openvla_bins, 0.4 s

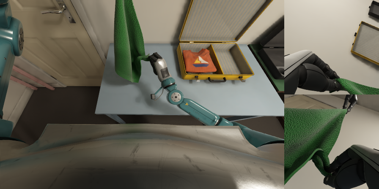R 45 -178 482, -38 -65 66, -14 -67 -73, 0, tips 15 42 124, 21 56 125, 5 49 123. L -56 -301 202, 8 -16 98, -63 76 17, 0, tips 16 -40 126, 23 -54 127, 4 -49 126. Base. Head 1 66. Camera 554, 0 -41 -91

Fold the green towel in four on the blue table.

128 128 128 128 128 128 30 126 110 132 129 141 131 129 140 130 128 128 128 128 128 128 1 128 128 128 128 128 128 128 128 128 128 128 128 128 128
